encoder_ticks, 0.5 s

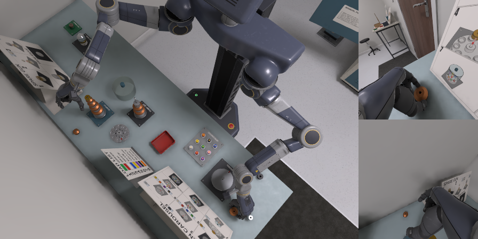R joints 43 98 -83 76 61 -78 94, 659 -275 275, 27 22 -94, 63 -78 -1, 48, tips 15 4 125, 15 89 126, 6 43 74, -10 41 66, -21 39 59. L joints 90 70 -109 95 24 -62 116, 450 517 15, 35 -6 -93, -17 -99 0, 20, tips 15 -21 124, 16 -69 125, 6 -44 72, -10 -40 64, -21 -39 58. Torso joints 598. Base. Camera 633 339 1300, -23 -24 -94, -71 71 0
2534,3168,1109,2914,2737,1155,3112,48,15,4,125,15,89,126,6,43,74,-10,41,66,-21,39,59,3074,2841,805,3124,2317,1342,3364,20,15,-21,124,16,-69,125,6,-44,72,-10,-40,64,-21,-39,58,598,0,0,2048

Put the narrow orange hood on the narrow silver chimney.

2534,3168,1109,2915,2737,1155,3112,48,15,4,125,15,89,126,6,44,74,-10,41,65,-21,40,59,3073,2870,814,3151,2344,1325,3365,5,16,-39,120,17,-52,121,6,-44,66,-10,-41,58,-21,-40,54,598,0,0,2048
